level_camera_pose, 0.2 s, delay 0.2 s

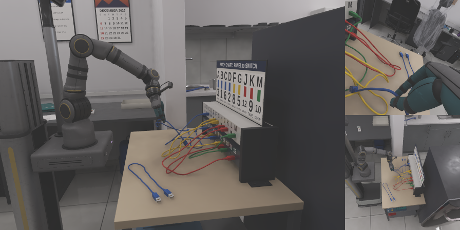R -45 246 948, 32 94 -5, -15 0 -99, 0, tips 13 31 105, 14 47 106, 5 37 62. Base. Camera 394, -1 23 97, 100 3 0
R489562487532594495485500401000t500500500i500500500m500500500 B500500500

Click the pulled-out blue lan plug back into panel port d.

R484557487531595496485500401000t499501499i499500499m500500499
